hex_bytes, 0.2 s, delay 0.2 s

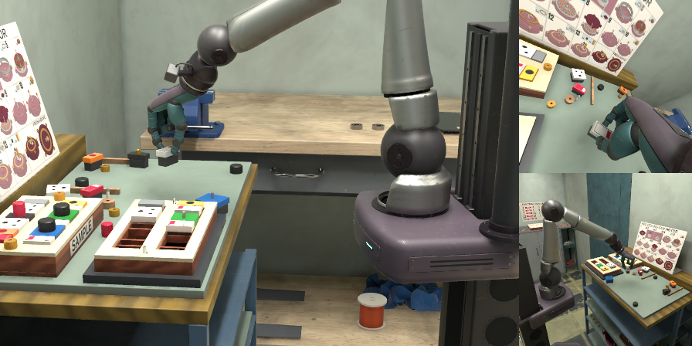R -178 421 1566, 0 100 1, -84 0 55, 8, tips 15 31 124, 15 64 125, 6 45 63, -10 42 56, -22 41 51. Base. Camera 547, 0 29 96, 100 0 0

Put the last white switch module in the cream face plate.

A4E75D80C7FC803473FFF800800800800800800800800800800800800800800800800800800
